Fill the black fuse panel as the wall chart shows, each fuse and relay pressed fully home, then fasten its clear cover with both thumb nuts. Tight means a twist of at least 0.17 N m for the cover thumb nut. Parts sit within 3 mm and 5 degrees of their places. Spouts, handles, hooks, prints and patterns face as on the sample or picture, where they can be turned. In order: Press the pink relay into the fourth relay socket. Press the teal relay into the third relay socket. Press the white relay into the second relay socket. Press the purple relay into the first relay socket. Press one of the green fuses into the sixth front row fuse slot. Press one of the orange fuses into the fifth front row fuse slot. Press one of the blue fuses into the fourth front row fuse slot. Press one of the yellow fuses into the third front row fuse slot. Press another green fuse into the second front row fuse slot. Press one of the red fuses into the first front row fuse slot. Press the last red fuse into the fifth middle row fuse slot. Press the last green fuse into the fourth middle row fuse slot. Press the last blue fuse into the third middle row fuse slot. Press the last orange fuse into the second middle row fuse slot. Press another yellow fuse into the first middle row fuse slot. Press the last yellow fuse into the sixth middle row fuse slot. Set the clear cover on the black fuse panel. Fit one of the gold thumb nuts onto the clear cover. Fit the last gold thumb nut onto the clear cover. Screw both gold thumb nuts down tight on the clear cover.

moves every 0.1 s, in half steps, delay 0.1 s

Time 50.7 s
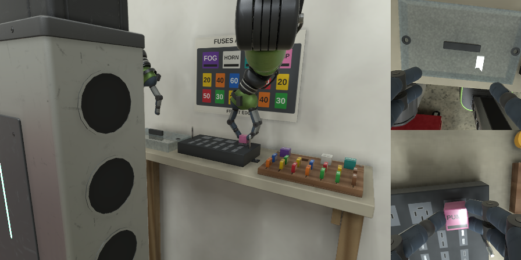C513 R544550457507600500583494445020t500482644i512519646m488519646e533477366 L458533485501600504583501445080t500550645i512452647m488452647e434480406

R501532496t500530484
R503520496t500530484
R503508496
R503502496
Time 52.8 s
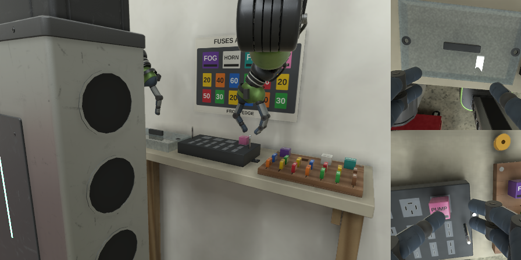C513 R551543453507600500583494445027t500479643i512523647m488523646e533478362 L458533485501600504583501445080t500549645i512452647m488452647e434480406

R609486432t500497501i500501500
R612494430499500504500m500501500
R612500430
R612504430499500504500
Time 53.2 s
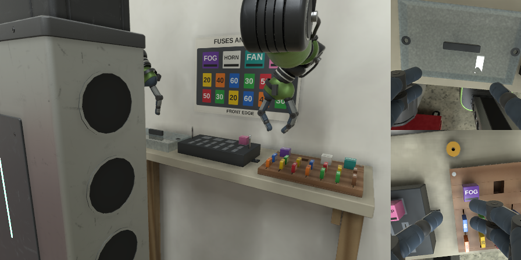C513 R569540441504600500583496444031t500476645i512524647m488524646e535479358 L459533485501600504583501445080t500549645i512452647m488452647e434480406

R612510430
R612516428499500504500
R610522430
R607530432500500502500
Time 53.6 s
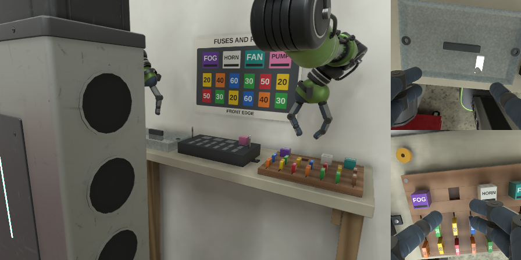C513 R588542429502600500583499444032t500475645i512524647m488524646e541478359 L459533485501600504583501445080t500549645i512452647m488452647e434480406

R600538436500500502500
R583546445
R562550460
R537548476
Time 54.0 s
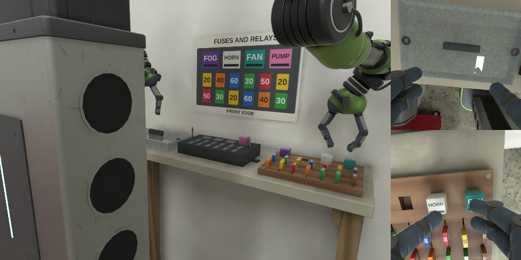C513 R606548419500600500583501444032t500475645i512524647m488524646e551475361 L459533485501600504583501445080t500549645i512452647m488452647e434480406

R517538487
R503524494
hold
hold
